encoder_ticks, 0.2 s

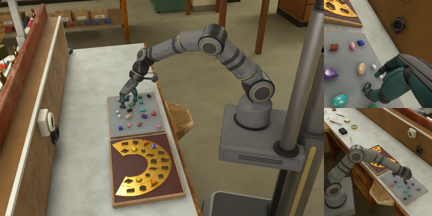R joints -17 37 -31 89 65 52 -92, 573 38 37, -1 0 -100, 69 73 -1, 19, tips 13 17 104, 13 61 106, 5 36 62. Torso joints 532. Base. Camera 155 1106 808, 20 -79 -57, -97 -23 -3
1857,2473,1698,3060,2787,2643,1004,19,13,17,104,13,61,106,5,36,62,532,0,0,2048

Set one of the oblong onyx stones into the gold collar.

1865,2481,1701,3056,2795,2640,999,19,13,17,104,13,61,105,5,36,62,532,0,0,2048
